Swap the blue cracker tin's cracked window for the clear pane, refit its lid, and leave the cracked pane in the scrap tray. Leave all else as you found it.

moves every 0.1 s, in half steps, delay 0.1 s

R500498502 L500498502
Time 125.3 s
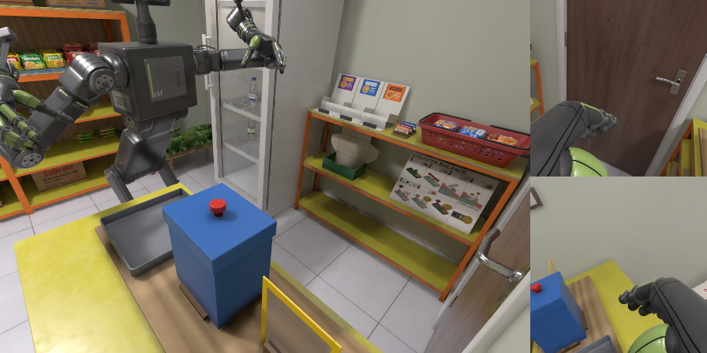C531 R387557383581558502505496400096t515488623i521606624m504606625r487607622l472604602e317596433 L497532473494567426401505512096t515512623i521394624m504394625r487393622l472396602e507537571

Lm500502500
Li498500500m500519499r500511501l500502501
Li496500500m500544485r500542494l502524507
Li495500500m502554462r502563467l506554496
Lm502539457r503549448l507560468
Li498500500m502516470l505537455
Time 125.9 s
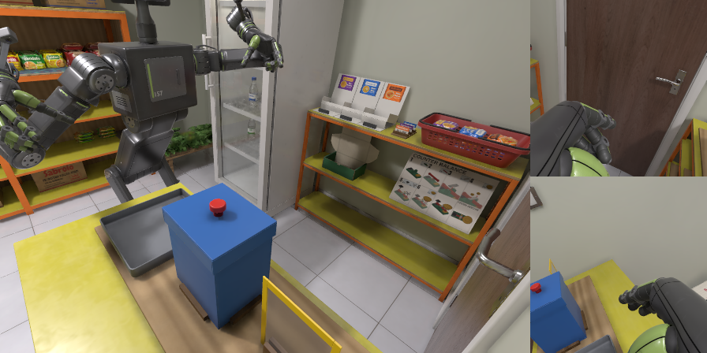C531 R387557383581558502505496400096t515488623i521606624m504606625r487607622l472604602e317596433 L497532473494568426401505512076t515512623i517395624m505448598r489451601l476439605e507537571

Ll501510466
Lm500501494
Lm500500496r500500498l500498495
Lm500500497r500499496l501499497
Ri501500500r500489501l500498501
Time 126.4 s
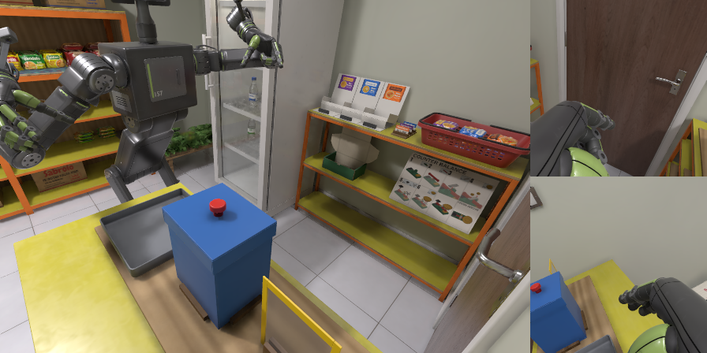C531 R387557383581558502505496400096t515488623i521606624m504606625r487607622l472604602e317596433 L497532473494567426401505512072t515512623i515394624m506456575r490460569l478461561e507537571

Ri502500500m501500500r500458494l502476507 Lr500500498l500500499
Ri502500500m502500500r502437467l506446496 Lr500500499
Rm502500500r503451448l507440468
Rl505463455
Rl501490466
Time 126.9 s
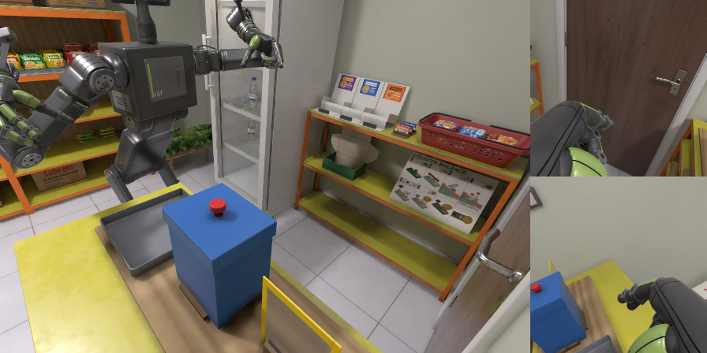C531 R387557383581558502505496400096t515488623i523605624m506606625r490540580l478541585e317596433 L497532473494567426401505512072t515512623i515394624m506456574r490460566l479461560e507537571

Rl500500486
Rt500501500i500499500m500499500r500501495l500501494 Lt500499500i500501500
R504502501498498498500t500512501i500485501m500488500 L502504500500502498500t500488501i500511501
R510512500497498494500 L503514495499504494500t500488501i500513501
R526526497493494487500t500514501i501488500m500488500 L506532487495506487500t500486501i500515501
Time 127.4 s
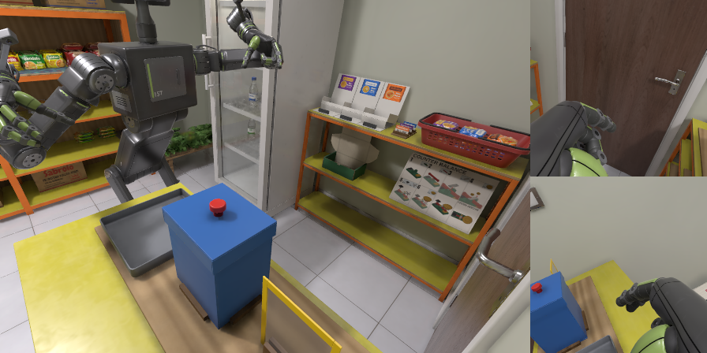C531 R387558383582557502506495400087t515495624i523595626m506599625r490540567l479539560e318597433 L497532473494567426401506513061t515505624i515402625m506456574r490460566l479461560e507537571

R544542494488488482500t500512500i501489500m500488500 L506552478494508479500t500487500i500514500
R564546496483484483500t500513500i500488500m500488500 L506568466497510472500t500487500i500513500
R586542504479480486500t500512500i500488500m500488500 L502580455500508467500t500497500i500502500
R598532512478480492500t500511500i500488500m500488500 L488576445507502472500t500487499i500511499m500500498r500500498l500500498
R605520519478482500500t500510500i500495500m500488500 L474562436517492483500t500497500i500502500m501500500r499500500l501500500e505508395
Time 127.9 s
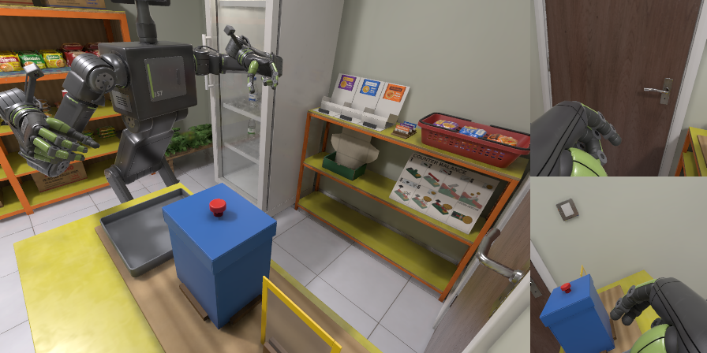C531 R405569382588546507518480404049t515514625i524577625m506580625r490540566l479539560e327609443 L499550464505567426406529520037t515489624i515419625m506456574r490460566l479461560e508548569

R605506527479482506500t500508500i500495500m500495500 L466534429524482496500t500497500i500501500m500500501r500500501
R604496531482484512500t500503500i500497500m500495500e540494444 L460508430523478506500m500500501r500500501l500500501
R600486536485486515500t500499500i500499500m500499500e549484424 L463488432523482516500
R601476542487486519500t501508498i499495499m500494498r500500499l500501499e555466404 L468476427523488524500
R592464548493488526500t500502500i500499500m500499500r500499500l501500500e562442387 L479470422517500527500
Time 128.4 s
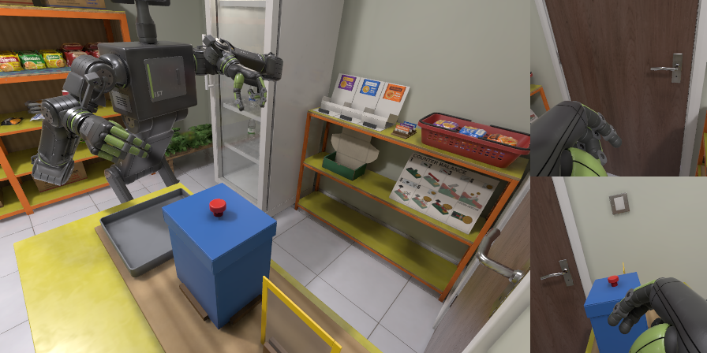C531 R433570390582556512536467413034t515522624i524570625m506570625r490540566l479539560e338609431 L490556444511582443403522512030t515484624i515422625m506456574r490460566l479461560e505545536

R577450551500492531500t500509498i500495499m500496499r500500498l500500499e567410371 L493470420507516525500
R543442545506498533500t499498501i500501501m500501501r500500501l500500501e548378375 L507478428498526521500
R507440535514502534500e538374399 L514484436495532517500
R478442524518506529500t500496501r500500501e536396434 L518488446492534512500
R463446519519508525500i500501500m500501500e526414454 L519492452487536508500
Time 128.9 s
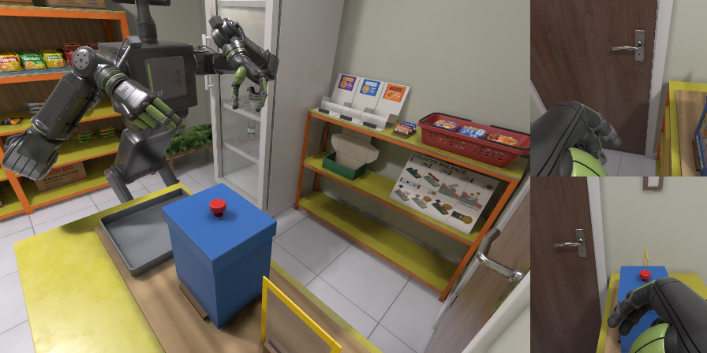C531 R446557402562575520547484413028t515525624i523569626m506568625r490540567l479539560e353584400 L489550423483584448405501532031t515484624i515422625m506456574r490460566l478461560e499541522

R464456513516506519500e507428470 L519496458487534508500
R473470509511504514500l500500499e497444482 L519500462489532506500
R485484505e495470493 L515498473491524504500
R494494503500500502500e496492499 L511500484494516501500
L507498493496508501500
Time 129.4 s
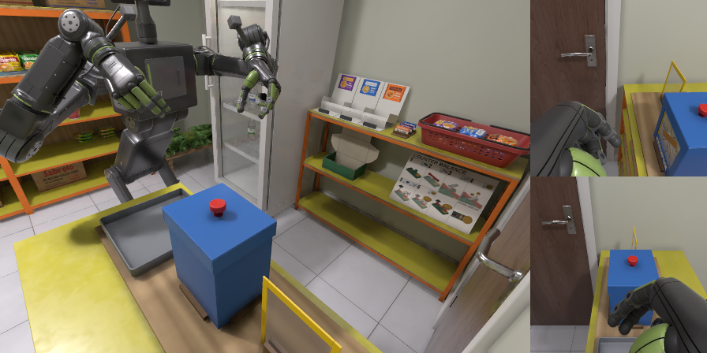C531 R439549404553581526544500410030t515525624i523569626m506569625r490540566l478539559e355567393 L493550412464578449417499556031t515484624i515422625m506456574r490460566l478461560e498546520

R499496504500500500500
hold
L499496506498500498500
R500498502
hold
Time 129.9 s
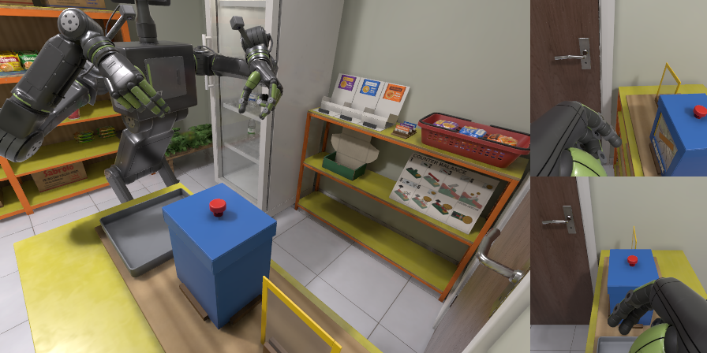C531 R439549404553581526544500410030t515525624i523569626m506569625r490540566l478539559e355567393 L493550412463578449419500558031t515484624i515422625m506456574r490460566l478461560e498546520

L500498502 B502505495
B506517481
B511531464
B515542452
B518549446
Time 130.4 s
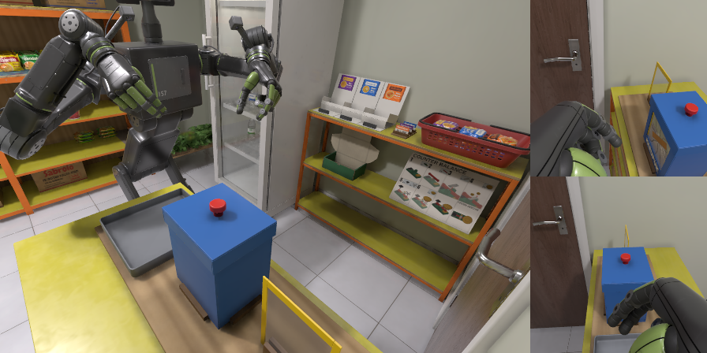C531 R437549405555581522538500407030t515525624i523569626m506569625r490540566l478539559e355567399 L492550409460578452423500564031t515484624i515422625m506456574r490460566l478461560e504547519

B517547448
B514540455
B509525471
B504510487
B503503495
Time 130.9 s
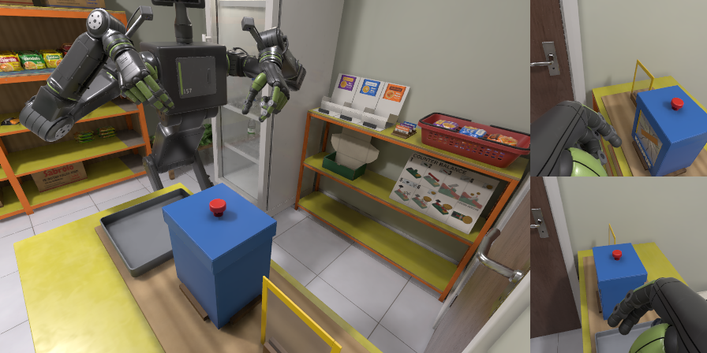C531 R440549413557581513522499403030t515525624i523569626m506569625r490540566l478539559e354567420 L494550408452577458434500576031t515484624i515422625m506456574r490460566l478461560e522546511

B505506492
B509513485
B513521479
B517527473
B521532467
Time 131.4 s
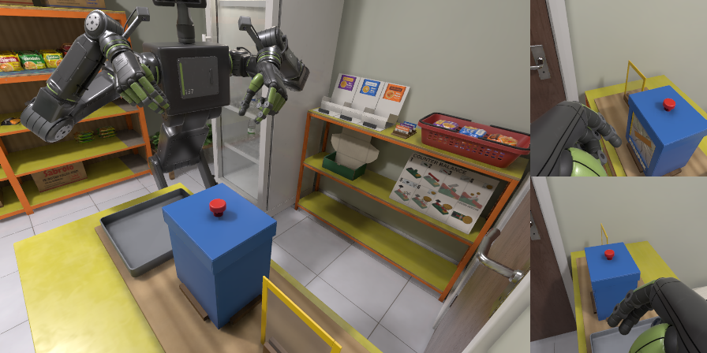C531 R439549412558581510517500402030t515525624i523569626m506569625r490540566l478539559e356567424 L493550404451578461438500579031t515484624i515422625m506456574r490460566l478461560e528547508

B524536461
B527539456
B530542451
B533546447
B535550444
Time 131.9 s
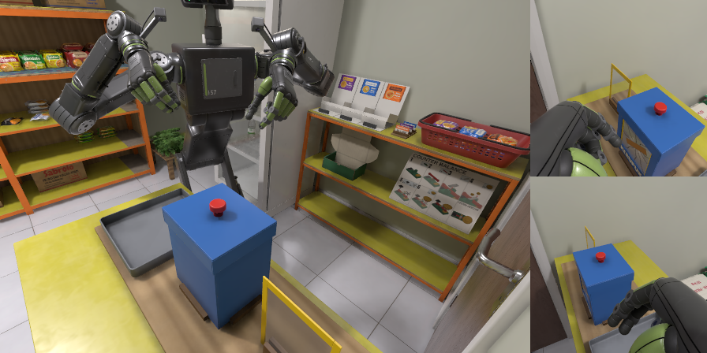C531 R444549412559581500501500400030t515525624i523569626m506569625r490540566l478539559e364567437 L496550395445578470453500588031t515484624i515422625m506456574r490460566l478461560e547547493

B538553441
B539555440
R500498502 B540557437
B541557435
B542558434
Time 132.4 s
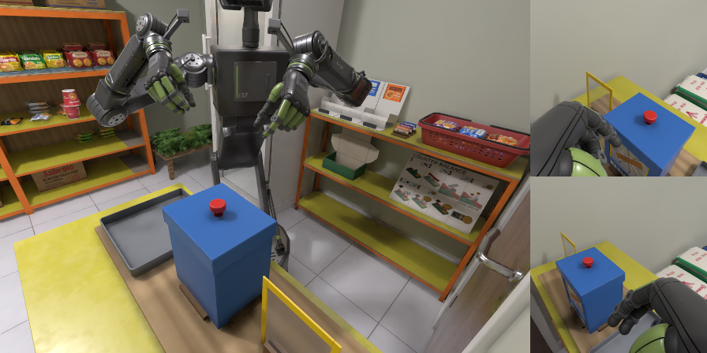C531 R452549411557581487478500403030t515525624i523569626m506569625r490540566l478539559e379567454 L499550383439577483474500597031t515484624i515422625m506456574r490460566l478461560e570547467

B542557435
B541557436
B541556437
B539555439
B537552441
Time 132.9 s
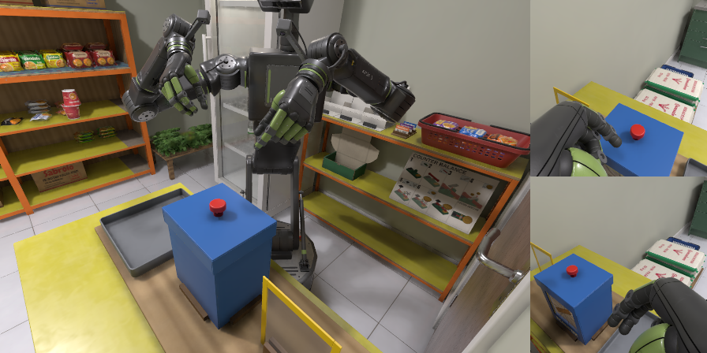C531 R459549408552581473454500411030t515525624i523569626m506569625r490540566l478539559e398567468 L498550369437578499499500600031t515484624i515422625m506456574r490460566l478461560e586546433

B535549445
B533546449
B530543453
B526539457
B523534462
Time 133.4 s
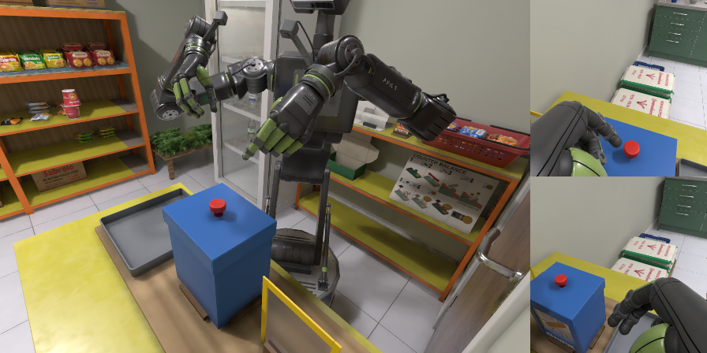C531 R464549404546581463438500422030t515525624i523569626m506569625r490540566l478539559e417567475 L494550358438578512519500598031t515484624i515422625m506456574r490460566l478461560e594546402

B520529467
B517524473
B512519479
B508513486
B505508492
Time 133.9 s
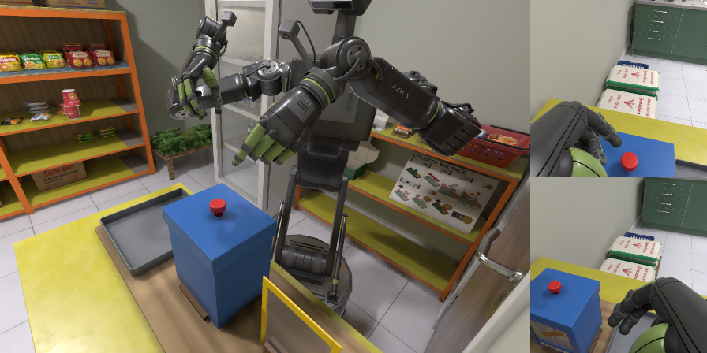C531 R467549401542581458430500429030t515525624i523569626m506569625r490540566l478539559e429567478 L492550352439577518529500596031t515484624i515422625m506456574r490460566l478461560e596546384

hold
hold
hold
hold
hold
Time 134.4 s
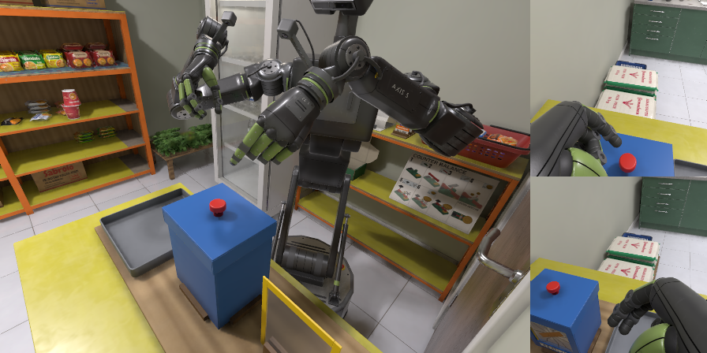C531 R466549402541581458429500430030t515525624i523569626m506569625r490540566l478539559e430567478 L491550353440578519530500595031t515484624i515422625m506456574r490460566l478461560e596546381

hold
hold
hold
hold
L496506499
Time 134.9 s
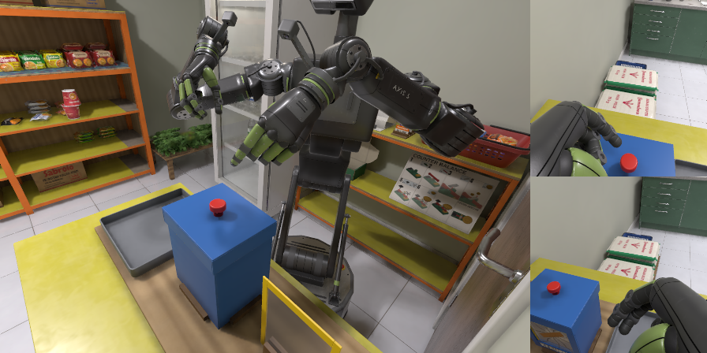C531 R467549401541581458429500430030t515525624i523569626m506569625r490540566l478539559e430567477 L491550352440578519530500595031t515484624i515422625m506456574r490460566l478461560e596547381

L488518492i500501500
L476536482500502500500
L465552474t500499500
L463558474t500494500i500505500m500500499r500500499l500500499
L470558479t500499500i499500500m500501500l501500500
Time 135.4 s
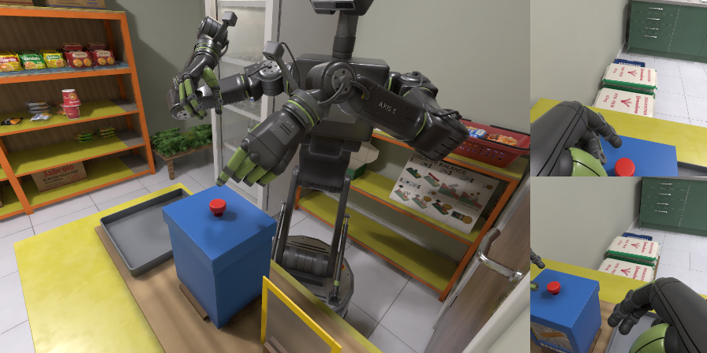C531 R467549401541581458429500430030t515525624i523569626m506569625r490540566l478539559e430567477 L484560348440578520531500595029t515484624i515423625m506456574r490460566l478461560e591550383

L482554489t500494499i500505499m500500499l501500499
L493550495500500500500t500501500i500500501m500500501l501500500
L500538500t500501500i500500501
L502528502i500499500r500500501
L502512502
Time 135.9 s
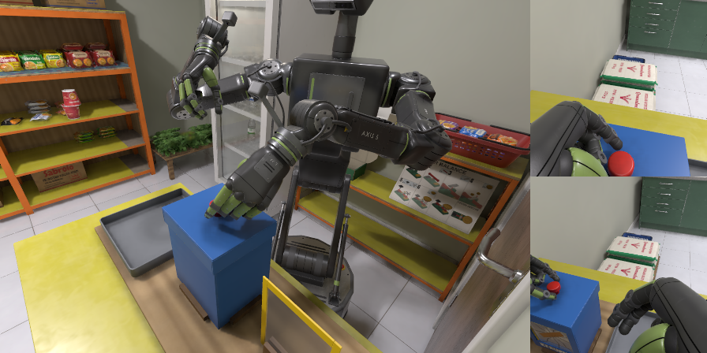C531 R467549402541581458429500430030t515525624i523569626m506569625r490540566l478539559e430567477 L480573345440578520531500595026t515481624i515425626m506457575r490460566l479461559e586557385

L502502502
hold
Lt500495500i500504500m500500499
hold
Lt500495500i500504500
Lt500496500i500504500
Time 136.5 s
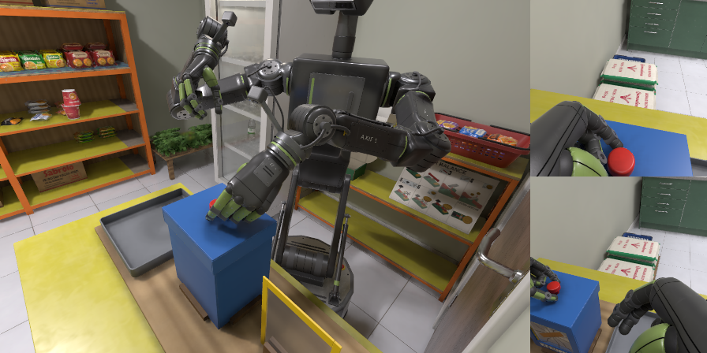C531 R467549402541581458429500430030t515525624i523569626m506569625r490540566l478539559e430567477 L480575345440578520531500595020t515478624i515428625m506457574r490460566l479461559e587558385

Lt500496500i500504500
Lt500496500i500504500
Lt500496500i500504500
Lt500496500i500499500
Lt500498499i500503499
Lt500492498i501510498m500500498r500500498l500500499
Lt501486496i502516496m500500497r500500497l500500497
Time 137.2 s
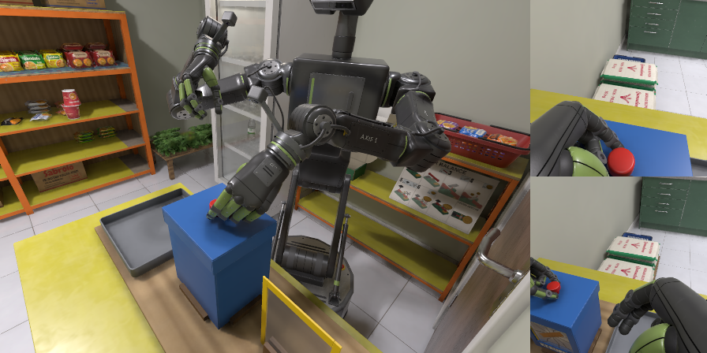C531 R467549402541581458429500430030t515525624i523569626m506569625r490540566l478539559e430567477 L480575345440578520531500595013t515472624i515432625m506457574r490460566l479461559e587558385

Lt501484495i502517495m500500497r500500497
Lt501484495i502516495m500500497r500500497l501500497
Lm500500497r500500497
Lt501490497i502511497m500500497r500500497l500500498
Lt500495499i501507499m500500497r500500497l500500498
Lm500500497l500500498
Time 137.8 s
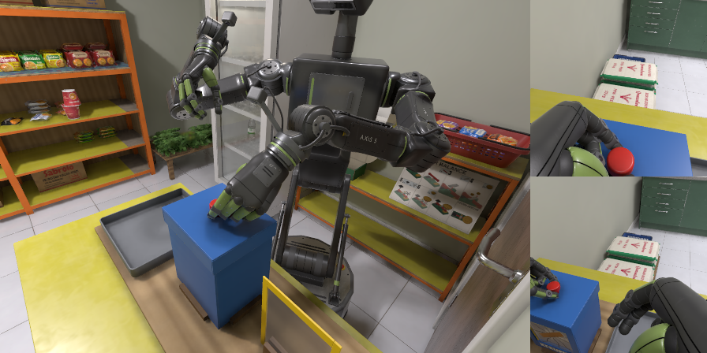C531 R467549402541581458429500430030t515525624i523569626m506569625r490540566l478539559e430567477 L480575345441578520531500595010t515471624i515434625m507456568r490460561l479461555e586558385

Lm500500497r500499498l500499498
Lt501493499i501507498m500499498
L505494503
L507492503m500499499r499499499l500499499
L507492503
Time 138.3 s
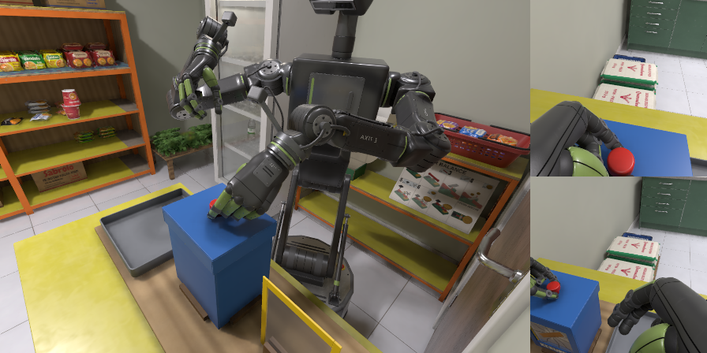C531 R467549401541581458429500430030t515525624i523569626m506569625r490540566l478539559e430567477 L480575345441578520531500595012t515471624i515433625m507456564r490459558l479460552e587558385

Lt500492498i501508498r500499499
Lt501490497i502510497r500499499
Lt501489497i502512497m500500499
Lt501486496i502514496r500499499
L505486503t501485495i502516495l500499499
L505478503t502484495
L504470501i503516495e498480498
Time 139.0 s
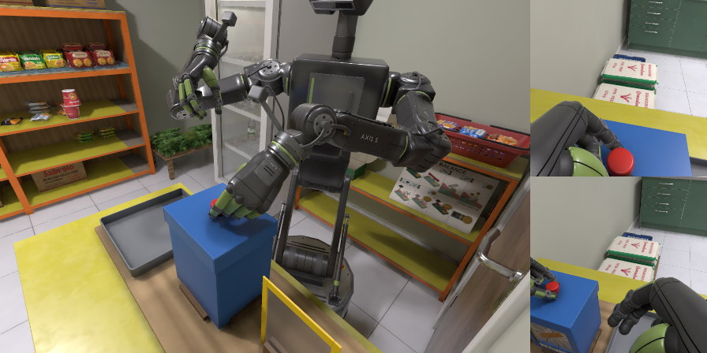C531 R467549401541581458429500430030t515525624i523569626m506569625r490540566l478539559e430567477 L481574345441578520531499595011t514471624i515434625m507455563r490457556l478458551e587558385

L502466502
L504466501
L505478503
hold
hold
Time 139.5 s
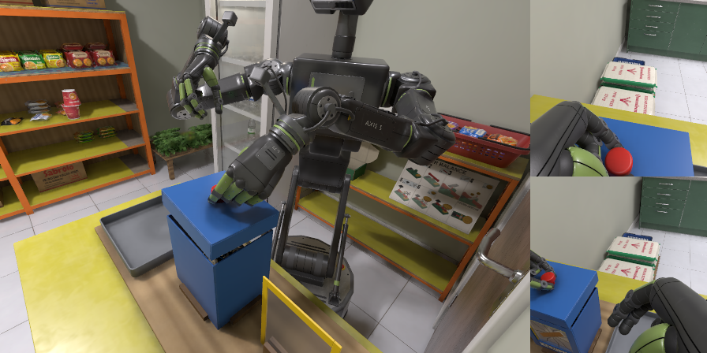C531 R467549402541581458429500430030t515525624i523569626m506569625r490540566l478539559e430567477 L481567345440578520531500595009t515470624i516436625m507455563r490457556l478458551e587553384

L502500502
hold
hold
hold
L504498501
L504500501
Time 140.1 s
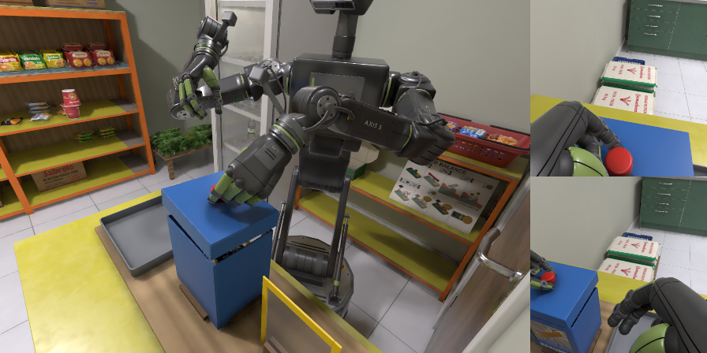C531 R467549402541581458429500430030t515525624i523569626m506569625r490540566l478539559e430567477 L481567345440578520531500595009t515470624i516436625m507455563r490457556l478458551e586553384

hold
L502498502
hold
hold
L502484502t503485496
L505470503
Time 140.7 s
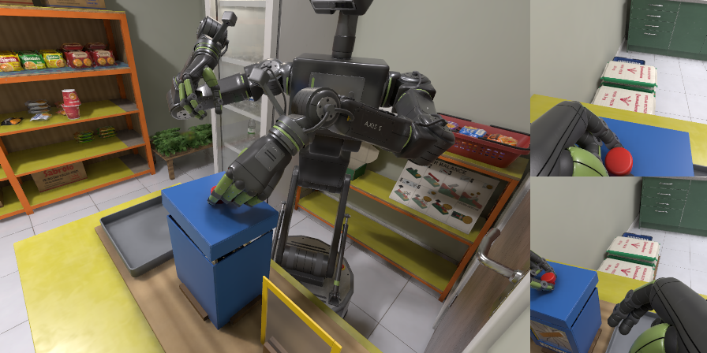C531 R467549402541581458429500430030t515525624i523569626m506569625r490540566l478539559e430567477 L481567345440578520531500595009t515470624i516436625m507455563r490457556l478458551e586554384

L510460508
L516456519
L532466541
L550482562e552504486
L563494576e565510486
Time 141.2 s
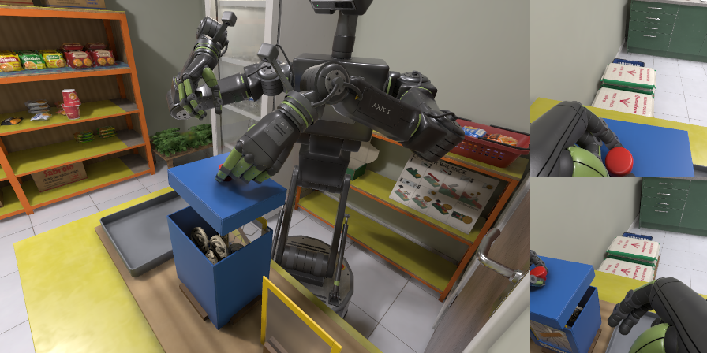C531 R467549402541581458429500430030t515525624i523569626m506569625r490540566l478539559e430567477 L485559351440578519531500595009t516470624i516436625m507455563r490457556l478458551e589551383

R506498499 L566498583
R509502492e500496500 L567504585
R512506479i500499500e501492494 L566508583
R523518459e501492484 L564526580502500500500
R534528441500502500500t500501500m500499500e509500460 L558546572502498502500
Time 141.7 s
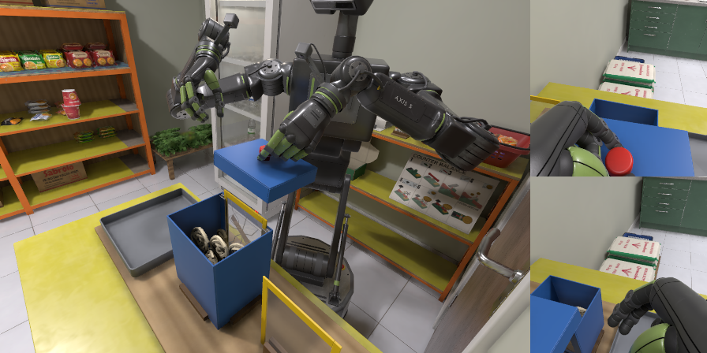C531 R469551398541581458429500430029t515525624i523569626m506569625r490540566l478539559e430566476 L502560373440578519530501595009t516470624i516436625m507455563r490457556l478458551e607554381

R541532427 L550566562500496502500
R548538418i500499500 L542584549502494500500
R547538416500502500500 L529592537502494500500
R546536420t500501500i500499500 L522594530500494502500
R541534427m500499500 L519588527500494502500
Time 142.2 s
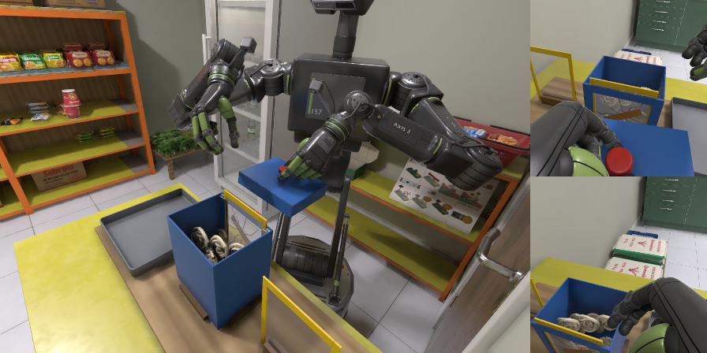C531 R480561376541581458428500431027t515526624i523568626m506568625r490540566l478539559e436570460 L513582387438577516525500597009t516470624i516436625m507455563r490457556l478458551e618568384

R537530436498502500500 L519576525500494500500e522546522
R528520454 L514554518500496500500e517530515
R517512472 L510532510e512520510
R508504488 L505514505e505510505
Le500502502
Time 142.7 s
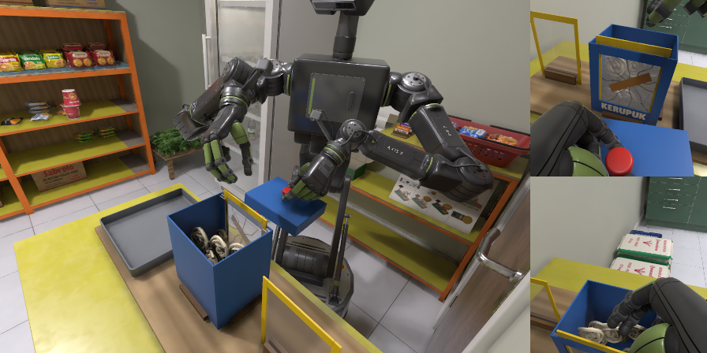C531 R487568363540581458428500431026t515526624i523567626m506567625r490540566l478539559e444574448 L516598391437577514521500598009t516470624i516436625m507455563r490457556l478458551e623580389

L500498502
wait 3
R502496502
R503496504
R503496504
hold
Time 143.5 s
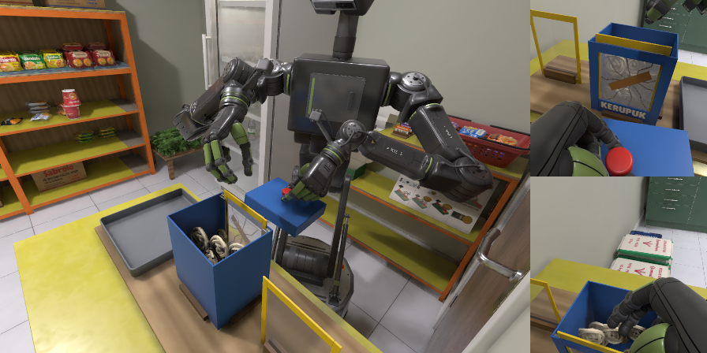C531 R487568363540581457427500431026t515526624i523567626m506567625r490540566l478539559e445574448 L516598391437577514522500598009t516470624i516436625m507455563r490457556l478458551e623581390

L500498500
hold
R504500499
R505508495
R510520486t500503499i500497499m500499499
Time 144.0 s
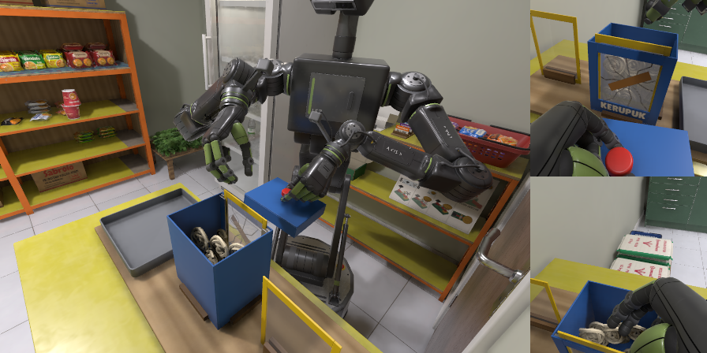C531 R488568362540581457427500431026t515526624i523567626m506567625r490540566l478539559e445574448 L516598391437577514522500598009t516470624i516436625m507455563r490457556l478458551e623581390

R514532477500502498500t500508498i500495499m500496499r500500498l501500499
R514540475t500502500i500498500m500499500r500500499l501500500
R509538482t500506498i500497499m500497499r500500498l500500499e514524499
R507530493t500498501i501500500m500500501r500500501l500500501
R504522499t500505499i500497499m500497499r500500499l500500499 L503496504
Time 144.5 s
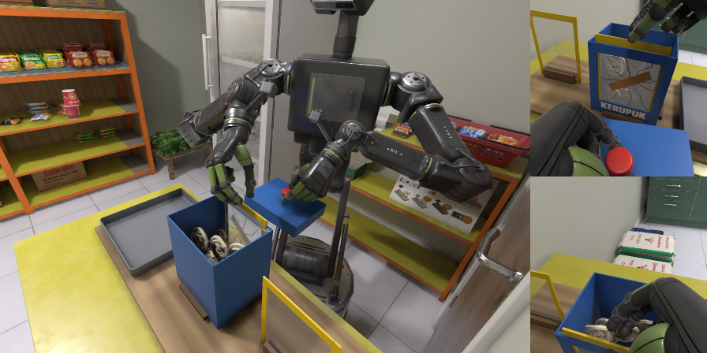C531 R490578357540581457427500432016t515533623i523563625m506564624r490540565l479539559e448578447 L516598390437577514522500598009t516470624i516436625m507455563r490457556l478458551e623581390

R502516502t500499501i500501501m500500501r500500501l500500501
Rt501507498i499496499m500496499r500500499l500500499
Rt500500501i499500500m500500501r500500501l500500501
Rt500506499i499497499m500497499r500501498l500500498
Rt499499502i501499501m500497501r500500501l500500501
